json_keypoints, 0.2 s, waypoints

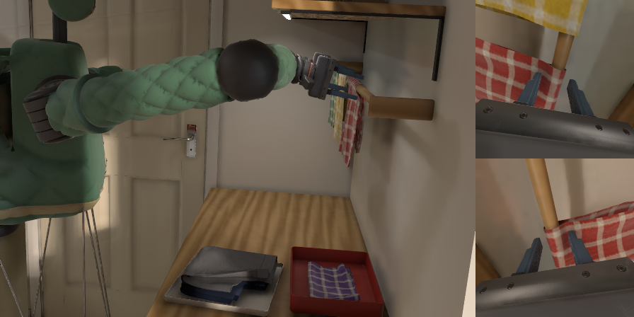R 858 -191 1374, 94 -26 -21, -20 5 -98, 46. L 911 0 1373, 94 -26 -21, 20 -6 98, 46. Base. Camera 251 -1641 1529, 19 95 -23, 98 -18 5
{"right": {"points": [745.4, -159.0, 1398.7, 865.0, -192.3, 1405.7, 851.7, -188.8, 1341.4]}, "left": {"points": [798.0, 31.8, 1397.8, 917.6, -2.0, 1405.3, 904.6, 2.0, 1340.9]}, "base": [0.0, 0.0, 0.000]}

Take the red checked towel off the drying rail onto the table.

{"right": {"points": [750.1, -160.2, 1396.7, 869.8, -193.5, 1403.8, 856.5, -189.9, 1339.5]}, "left": {"points": [801.6, 30.2, 1394.9, 921.1, -3.6, 1402.5, 908.2, 0.3, 1338.1]}}
